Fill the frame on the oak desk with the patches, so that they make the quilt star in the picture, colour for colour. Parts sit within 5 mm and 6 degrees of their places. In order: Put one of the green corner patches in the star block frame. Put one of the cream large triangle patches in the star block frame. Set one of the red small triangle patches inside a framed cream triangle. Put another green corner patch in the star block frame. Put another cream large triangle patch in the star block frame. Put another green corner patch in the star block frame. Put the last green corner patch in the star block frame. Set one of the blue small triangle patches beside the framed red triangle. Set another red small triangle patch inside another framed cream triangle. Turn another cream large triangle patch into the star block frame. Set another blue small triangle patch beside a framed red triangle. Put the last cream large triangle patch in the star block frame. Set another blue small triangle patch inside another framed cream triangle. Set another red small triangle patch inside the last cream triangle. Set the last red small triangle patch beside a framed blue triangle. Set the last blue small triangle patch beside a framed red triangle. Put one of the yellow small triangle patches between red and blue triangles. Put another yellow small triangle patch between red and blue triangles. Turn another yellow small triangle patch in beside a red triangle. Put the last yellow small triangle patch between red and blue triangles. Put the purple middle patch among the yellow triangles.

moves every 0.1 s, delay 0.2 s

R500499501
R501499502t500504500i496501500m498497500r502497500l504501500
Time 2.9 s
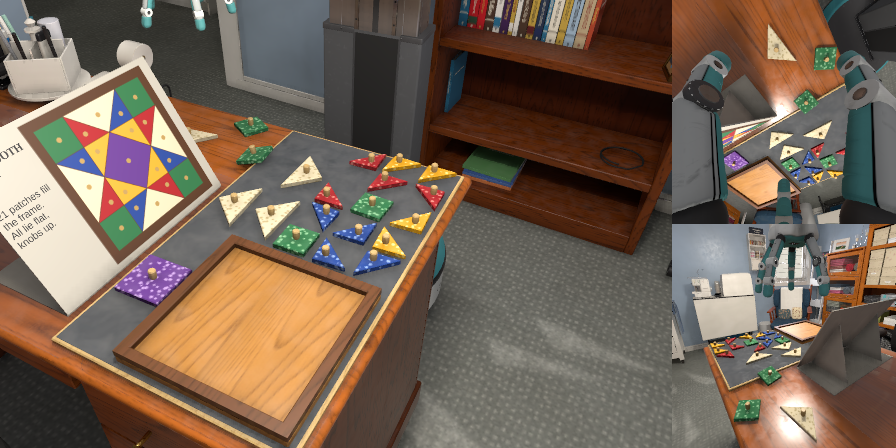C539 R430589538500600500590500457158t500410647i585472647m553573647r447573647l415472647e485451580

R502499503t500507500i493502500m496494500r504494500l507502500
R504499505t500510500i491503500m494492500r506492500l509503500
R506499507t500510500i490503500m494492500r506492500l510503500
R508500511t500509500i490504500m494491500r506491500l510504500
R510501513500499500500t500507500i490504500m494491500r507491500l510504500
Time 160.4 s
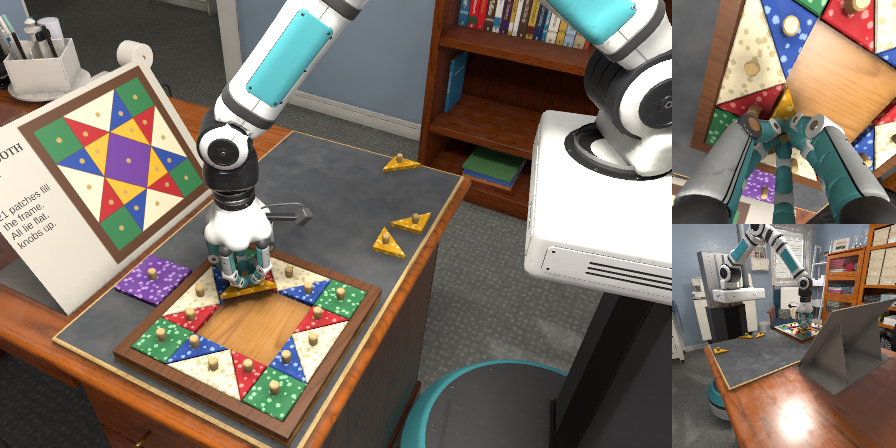C539 R469654415500600500418500442008t500488647i511496646m507510647r492510647l488496647e538516418

R501507501t500510495i487504492m490488491r509486491l514506491
R501504502t500503498i495501497m496496497r503495497l505502497
R501502503t500499500i501500500m500501500r500501500l499500500
hold
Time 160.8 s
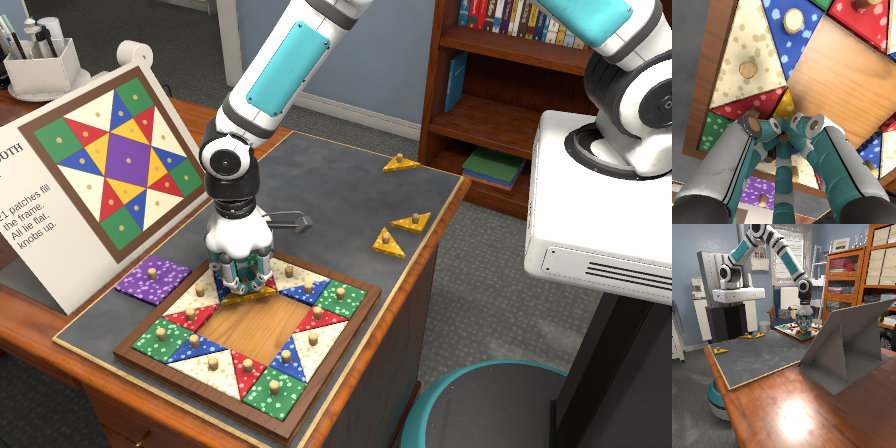C539 R468658415500600500419500442009t500488647i511496646m507510647r492510648l488496647e536518418

R501500501t500499500i501500500m500501500r500501500
Rm500500499r499500500l499500500
R501500501t500497499i503499499m502502499r498502499l497499499
Rt500494499i505498499m503504499r497504499l495498499
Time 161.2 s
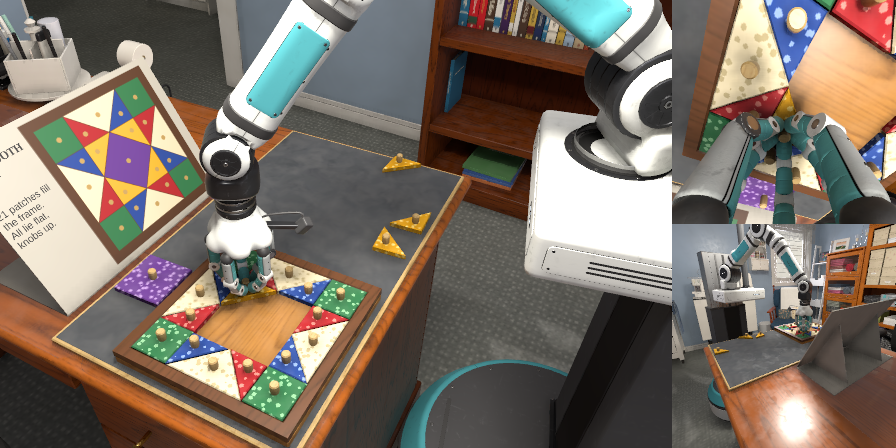C539 R468658415500600500419500442013t500486647i513496647m509512648r491512648l487496647e536519419

Rt500495500i505498500r497505499
Rt500498500i503499501r498502499l498499500
R501498500t500499500i502499501m501502500r499501500l498499500
R501492500t500497500i503499500m502503500r498502500l497499500
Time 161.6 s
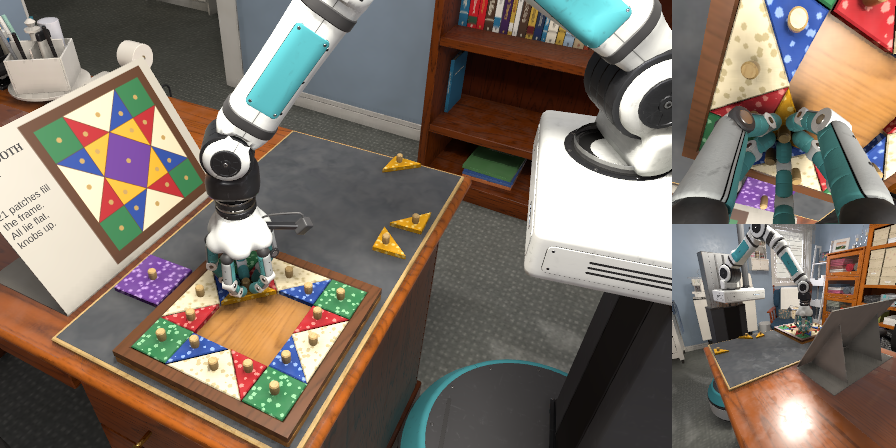C539 R468658416500600500419500442021t500481646i517494646m511515647r489515647l483494646e536519419

R503484502500499500500i503499500
R514479509500496500500r499502500
R526478516500493500500
R537485523500490500500
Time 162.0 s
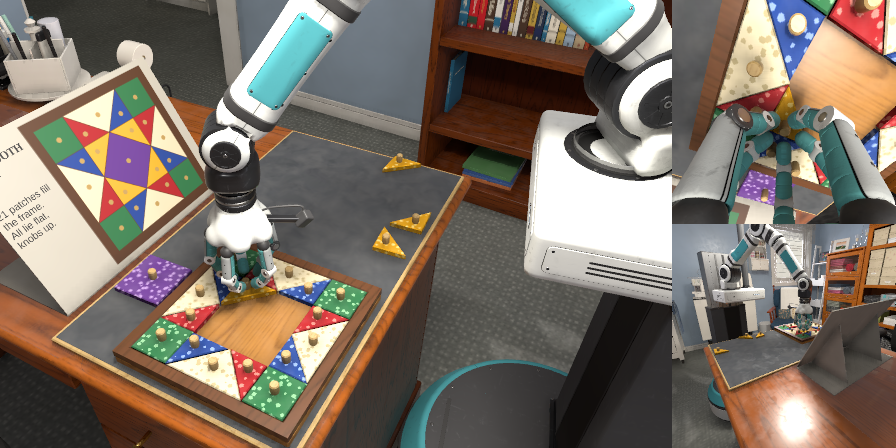C539 R469654416500600500420500441027t500479647i520493646m513517647r487517647l480493646e537517419

R544495528500489499500
R546499529500489499500
R546499529500489500500
R547499529500489500500
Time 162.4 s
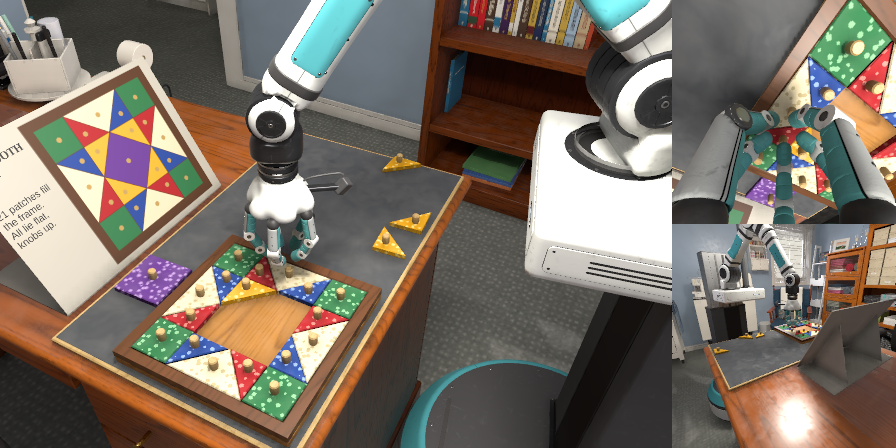C539 R486649427500600500429500429028t500478647i521493647m513518647r487518647l479493646e547507423

R547500529500488500500
R546500529500488499500
R546499530501489499500
R546499530501489500500
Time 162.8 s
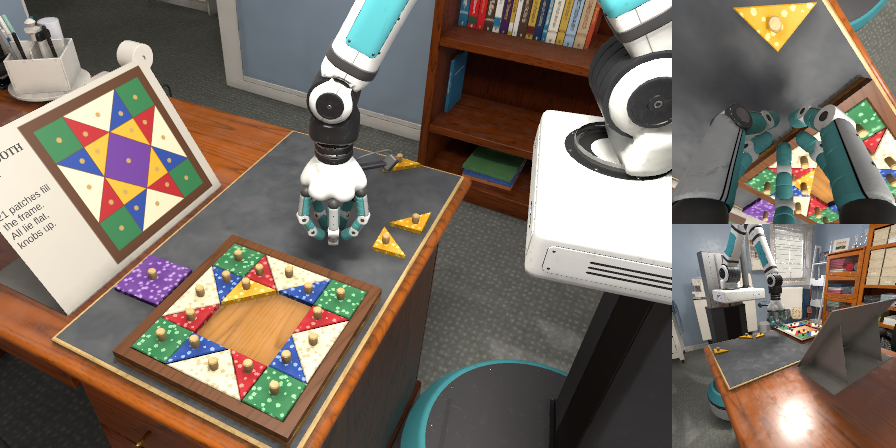C539 R507649439499600499443499418028t500478647i521493647m513518647r487518647l479493646e557500430

R547499529500489500500
R547499529500489499500
R545499528501489499500
R539500524501490500500
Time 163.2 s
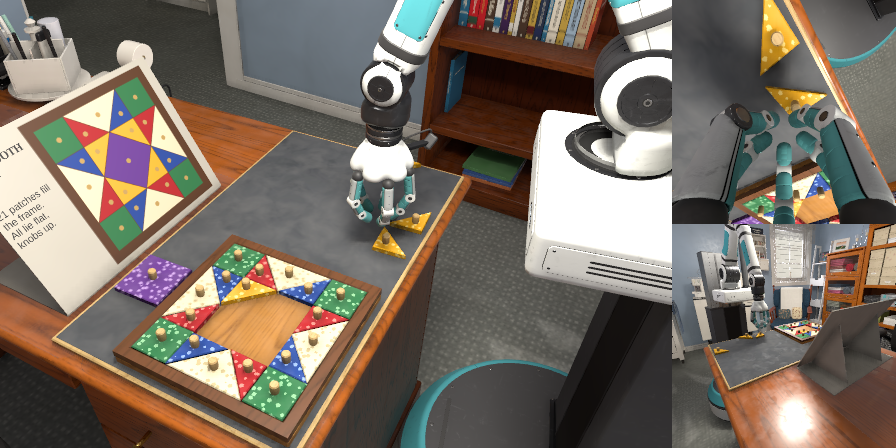C539 R527649452500600499458499409028t500478647i521493647m513518647r487518647l479493646e567495436

R532501520501492500500
R521504513501495499500
R510506507501497499500
R504505503500498500500
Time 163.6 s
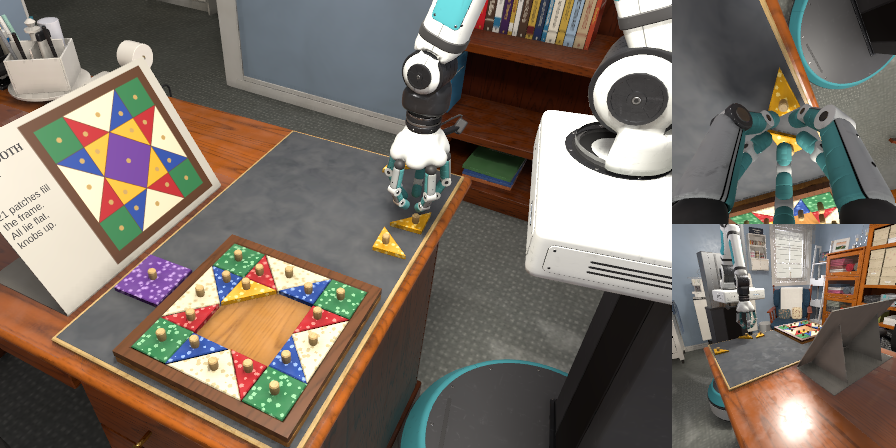C539 R543650462499600500471500404028t500478647i521493647m513518647r487518647l479493646e575493441

hold
hold
hold
hold
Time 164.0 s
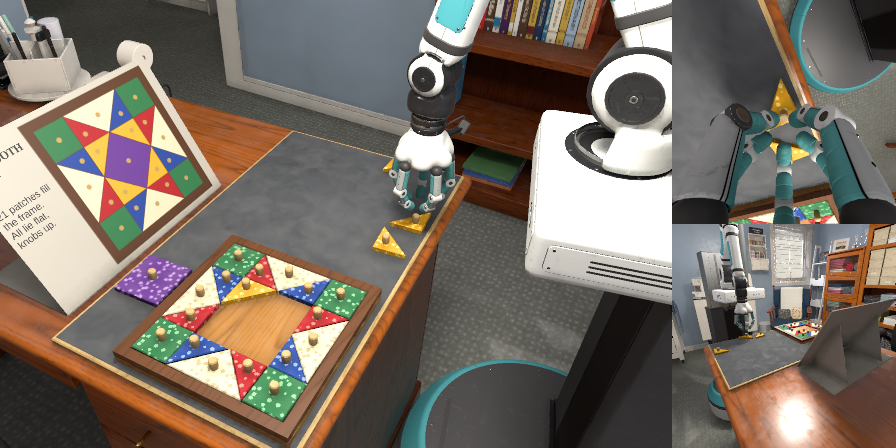C539 R544652463500600500473500404028t500478647i521493647m513518647r487518647l479493646e574494443

hold
R500500500
hold
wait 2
R501509500
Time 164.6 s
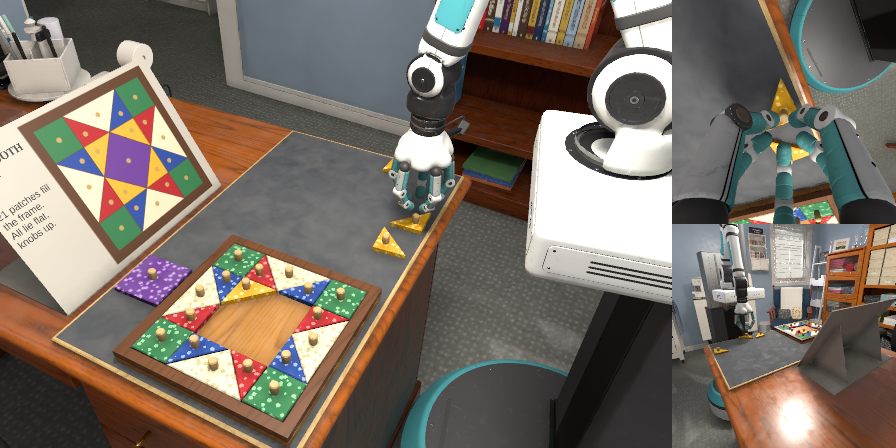C539 R544652463500600500473500404028t500478647i521493647m513518647r487518647l479493646e574494443

R501519500t500502500i498501500m499499500r501499500l501501500
R500521500t500505500i495502500m497496500r503496500l504502500
R500518501
R501511500t500505500i495502500m497496500r503496500l504501500
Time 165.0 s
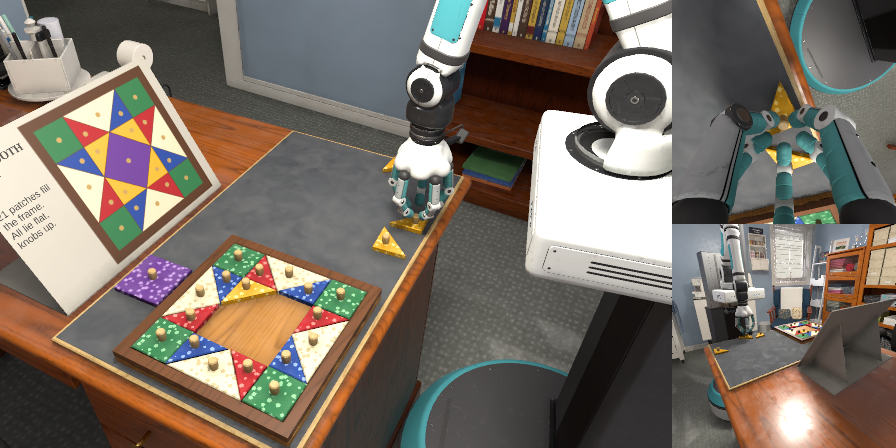C539 R544657463500600500473500404027t500479647i520493647m513518647r488517647l480493646e570496446

R501505500t500505500i495502500m497496500r503495500l505501500
Rt500505500i495502500m497496500r503496500
Rt500505500i495502500m497496500r503495500l505501500
Rt500505500i494502500m496495500r504495500l505502500
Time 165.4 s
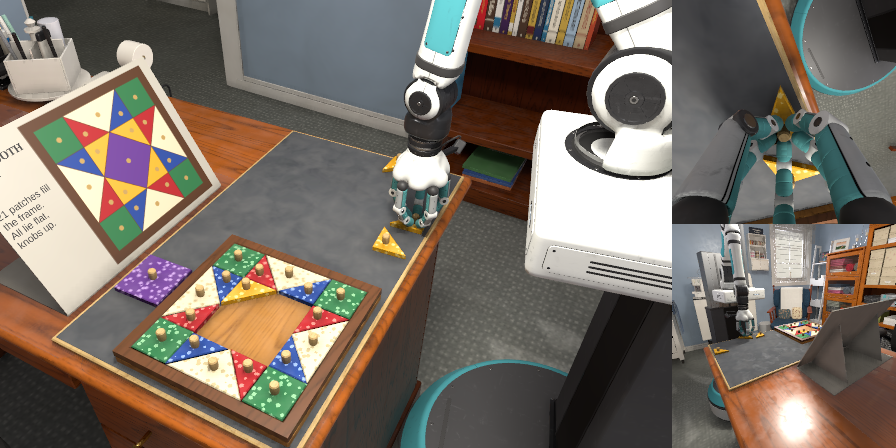C539 R544662463500600500473500404015t500485647i515496647m510513647r491513647l484495647e564500449

Rt500500499i499500499m499499499r501499499l505502500
R501499500t500504498i495501497m497496497r503495497l503501498
R501493500t500509495i488504493m493490493r508489492l510503494
R500485499t500514493i482506489m489485489r511484489l515505489
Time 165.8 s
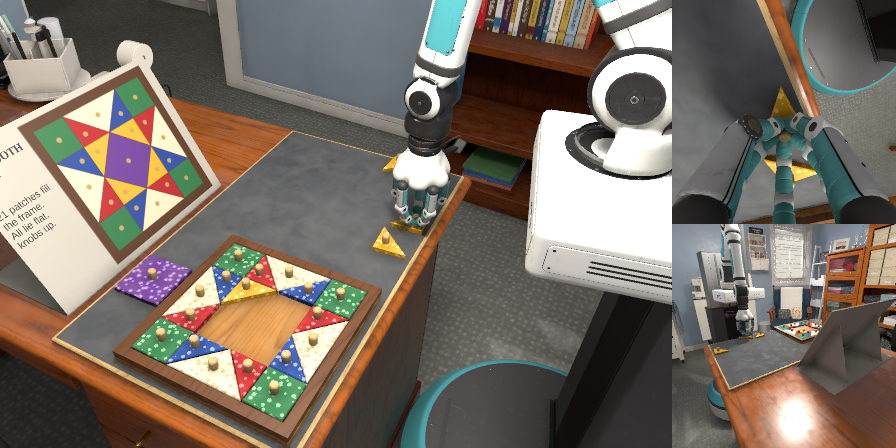C539 R544661463500600500473500404012t500487648i513496648m508511648r492511648l488496648e565500449

R496474494r511485489
R490466487t500512493m490486490
R481471476t500512493i483505489m490485489r512484488l515505490
R473482466500501499500t500513492i481506488m489484488r512483487l517505489
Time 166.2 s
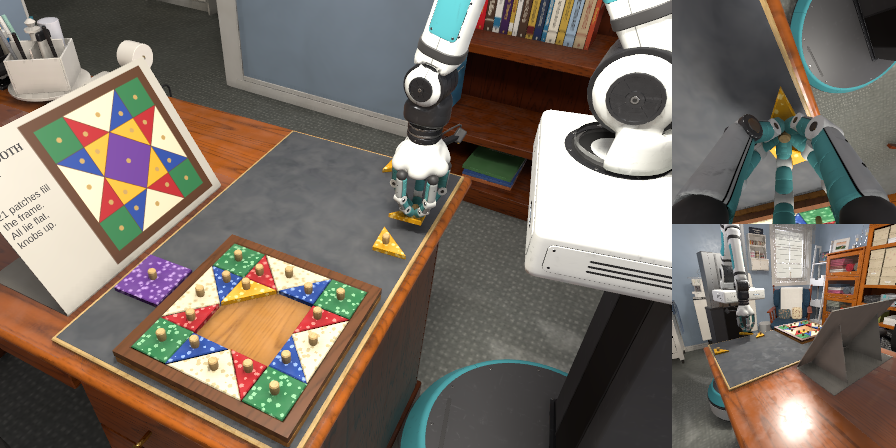C539 R542653461500600500473500404009t500489647i512497647m507511647r492510647l488496646e570496445

R468492461
R466497460499501500500
R467499460
R467500460499501501500
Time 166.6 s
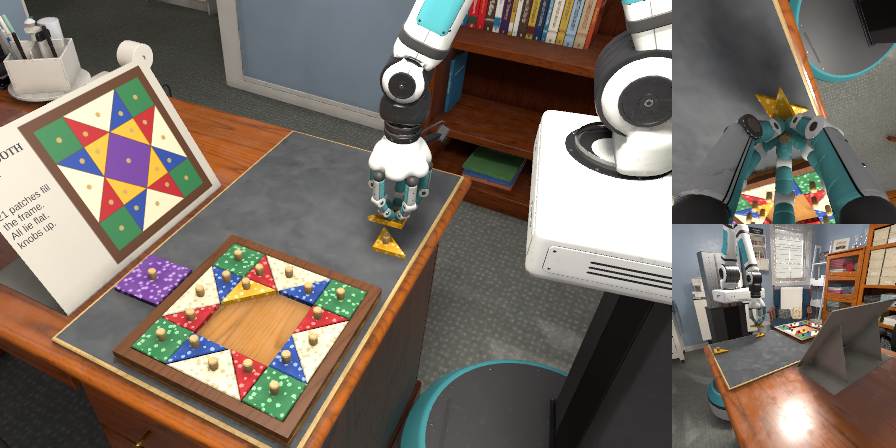C539 R530646446501600501472501404009t500489647i511497647m507510647r493510647l489496646e573492433

R467500460
R467500459499501500500
R467500459
R467500460499501501500
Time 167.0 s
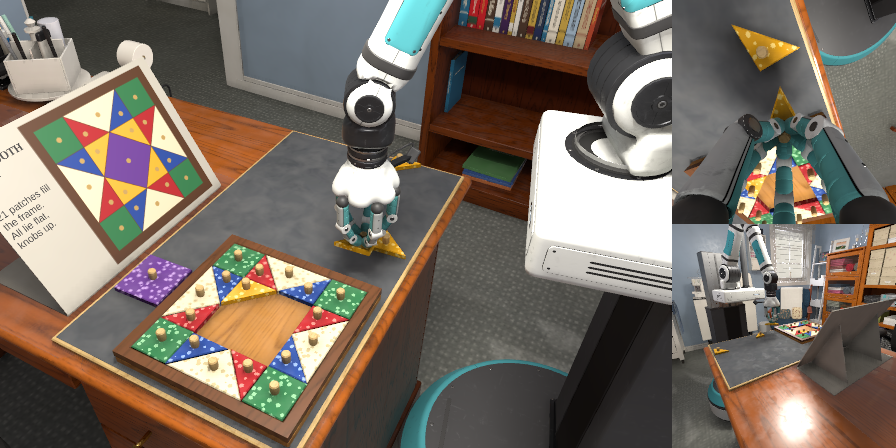C539 R515646428500600501471501404009t500489647i511497647m507510647r493510647l489496646e566494425

R467500461499501501500
R467500461
R467500460499501500500
R468500460
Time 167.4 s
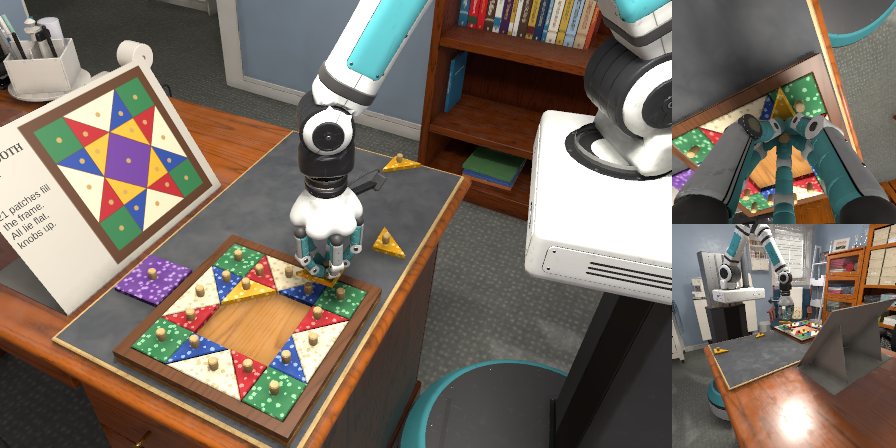C539 R500646410500600501470501405009t500489647i511497647m507510647r493510647l489496646e558499417

R468500461499501501500
R469502462
R476509470
R484515479
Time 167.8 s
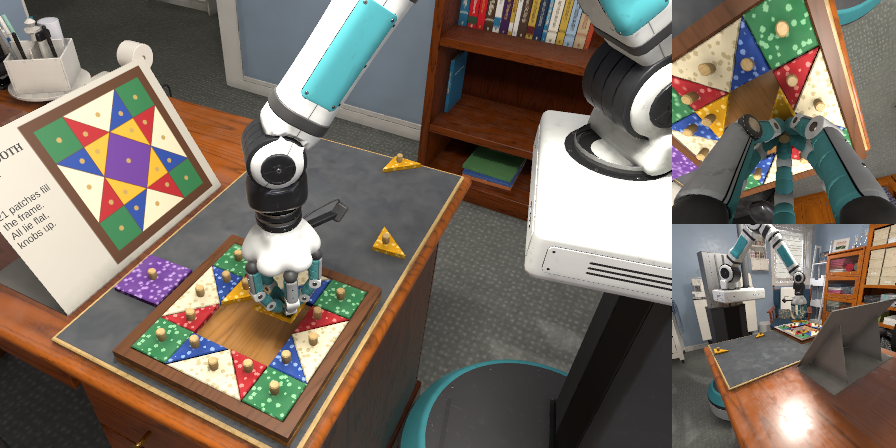C539 R485647392500600501468501405009t500489647i511497647m507510647r493510647l488496646e550506409

R491515489500501501500
R498511497
R501505501
R502500501499500500500
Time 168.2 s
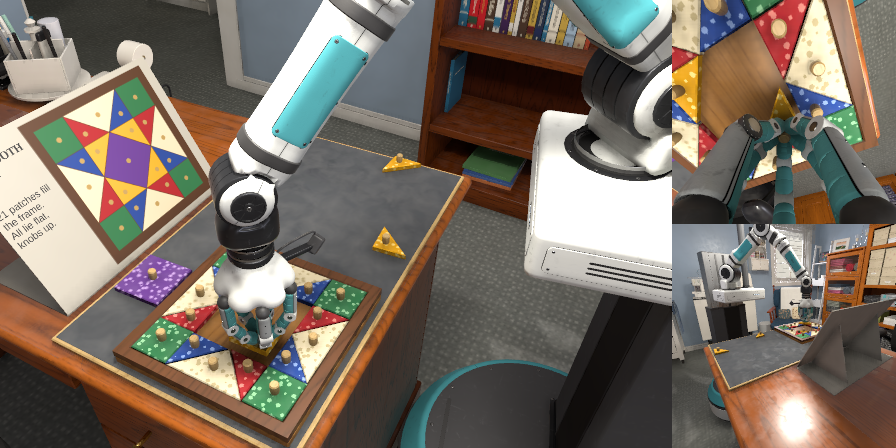C539 R478653384500600501467501405009t500489647i511497647m507510647r493510647l488496646e543513403

hold
R501499501
hold
hold
hold
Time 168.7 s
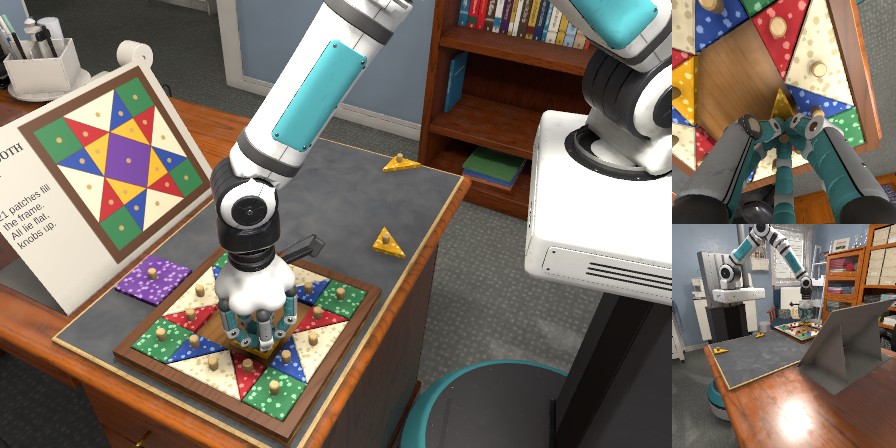C539 R478654384500600500467500405009t500489647i511497647m507510647r493510647l488496646e542514403

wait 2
R502503501500501500500
R502507500500502500500
R502508500
R501507499t500510494i486504491m492488492r509486490l513505492
R501505498t500503498i495501497m497496497r503495497l505502497
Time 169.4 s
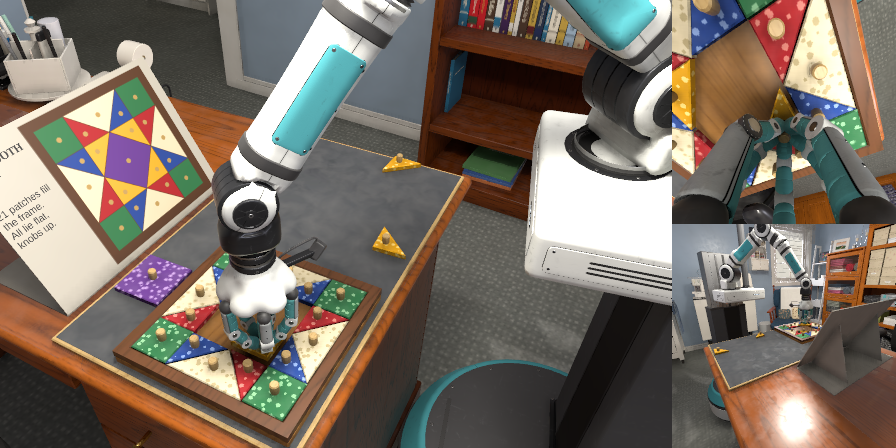C539 R478656384500600500466500406009t500489647i511497647m507510647r493510647l488496646e542515403

R502502498t500499500i501500500m500501500r500501500l499500500
R502500499m500501500
R501500500m500501500r500501500
Rt500499500i501500500m501501500r500500499l500500499
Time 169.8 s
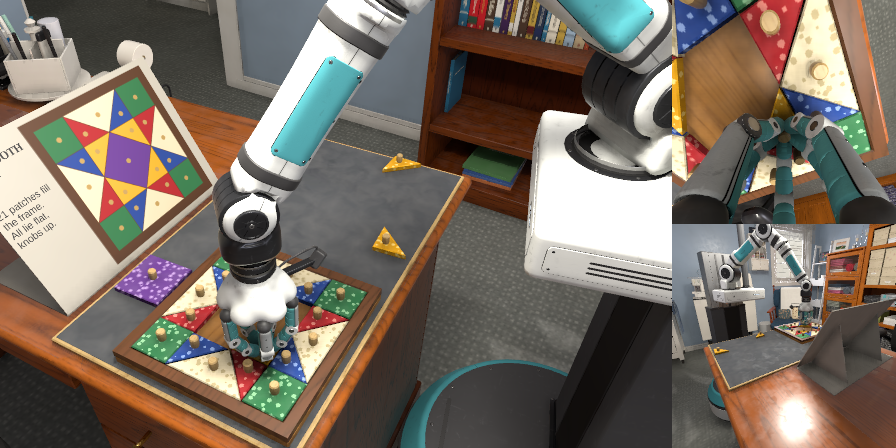C539 R478658383500600500466500406011t500487647i512496647m508511647r492511648l487496647e540517402

Rt500497499i503499499m502502499r498502499l497499499
Rt500494499i506498499m503504499r496504499l494498499
Rr496504499l494498500
R501498501t500499500i502499500m501501500r499501500l498499501
R502492501t500497500i503499500m502502500r498502500l497499501
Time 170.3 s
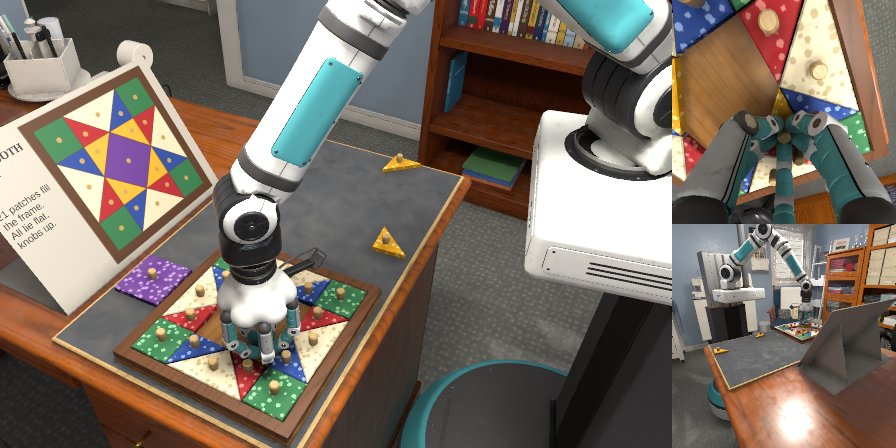C539 R478659383500600500466500406016t500484646i515496646m509513646r491513647l485495646e540517402

R503484503t500497500i503498500m502503500r498503500l497499500
R507479513500502500500l498500500
R513478526500505500500r499502500
R518485538500506500500
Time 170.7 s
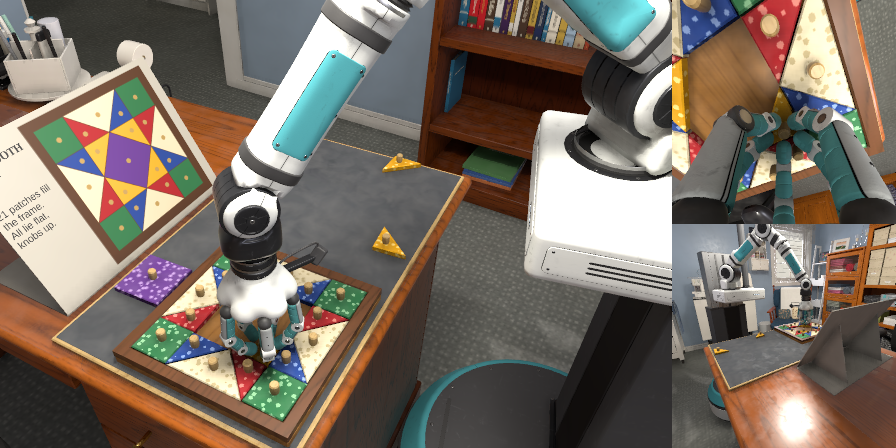C539 R479655384500600500466500406024t500480646i519494646m512516646r488516646l481493646e542515403

R522494546500507500500
R524499549500507500500
R524500549500507500500
R523499549501506500500
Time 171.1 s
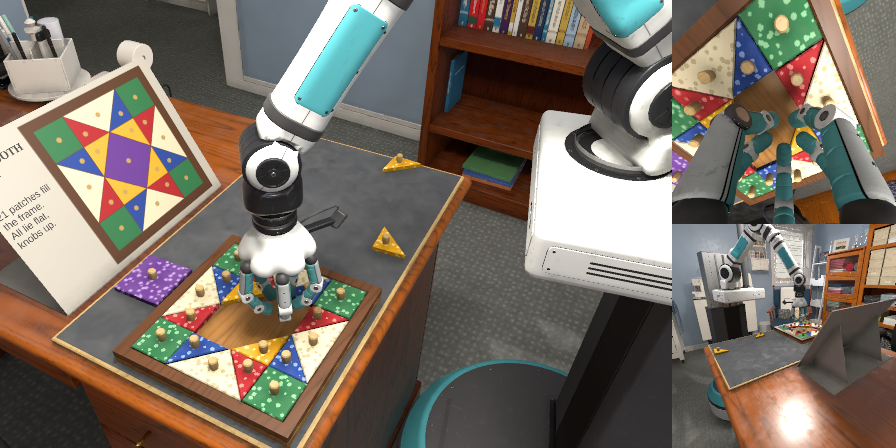C539 R487649402500600500456500410028t500478646i521493646m513518646r487518646l479493646e550505414

R523499549501506500500
R524499549501507500500
R524499549500507500500
R523499549500507500500
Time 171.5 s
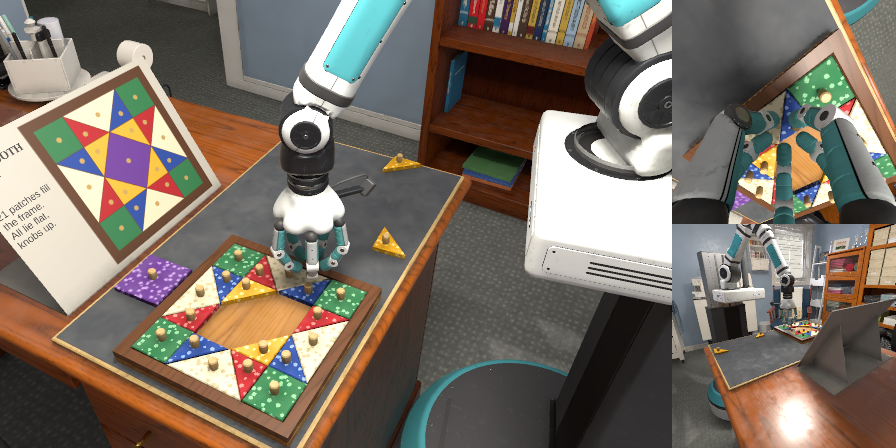C539 R496649421500600500449500414028t500478646i521493646m513518646r487518646l479494646e553502422

R524499549501507499500
R524499549501507500500
R523499549501507500500
R524499549501506499500
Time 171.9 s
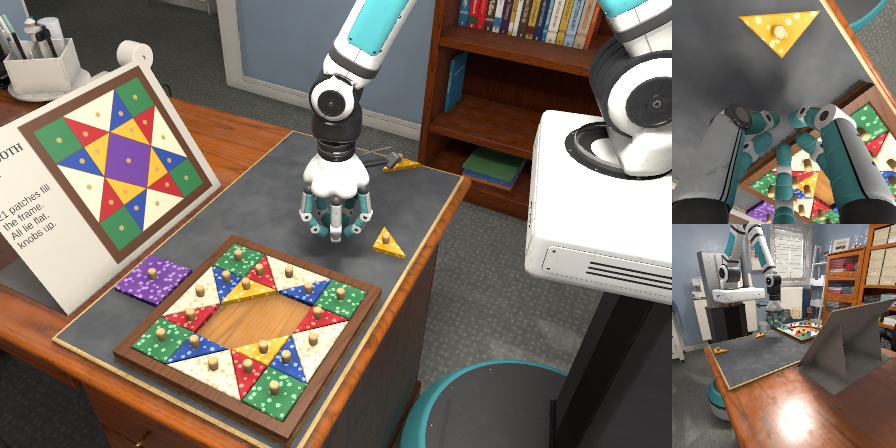C539 R506649442500600499440500420028t500478646i521493646m513518646r487518646l479494646e558499432

R523499549501506500500
R523500549501507500500
R524500548501507500500
R523499549501507499500
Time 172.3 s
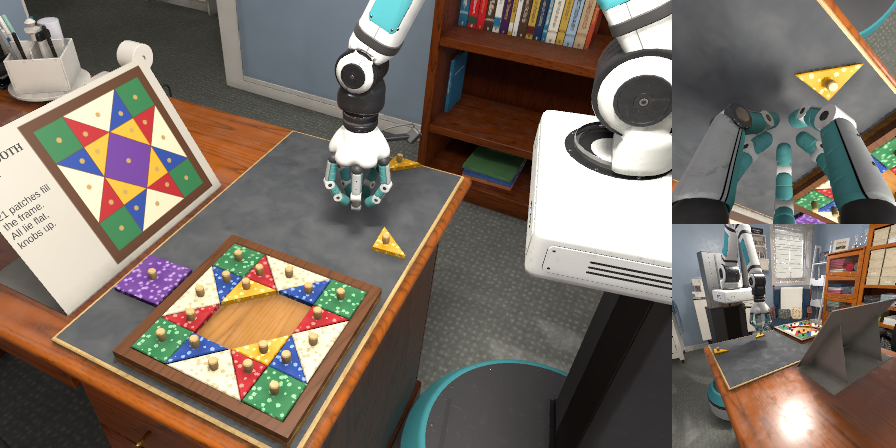C539 R517649464500600500432499427028t500478646i521493646m513518646r487518646l479494646e563498442

R523499549500507499500
R523499549500506500500
R523499549501506500500
R523499548501507500500
